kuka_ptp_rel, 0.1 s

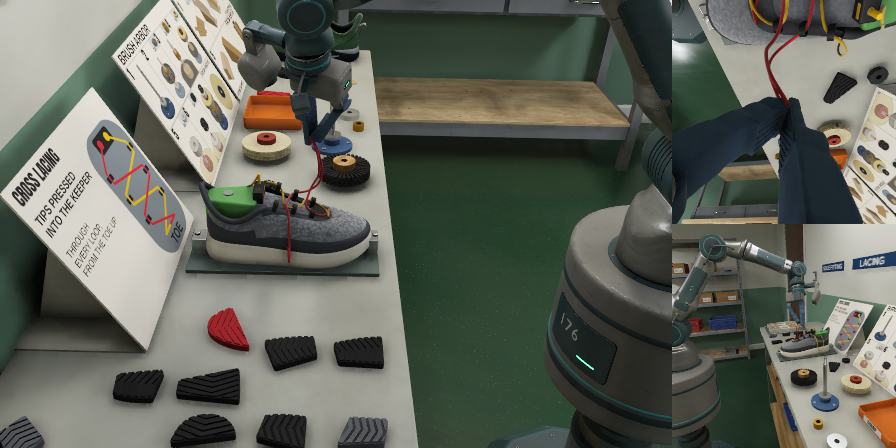R joints 21 28 85 -21 71 122, 541 -283 1040, -16 -30 -94, 71 -70 10, 0. Torso joints 118. Base. Camera 849 650 1502, -29 -79 -54, -94 34 2

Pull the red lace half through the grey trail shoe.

PTP_REL {A1 2.00, A2 0.65, A3 -0.34, A4 2.74, A5 -1.18, A6 -0.49}
GRIP(0.3)
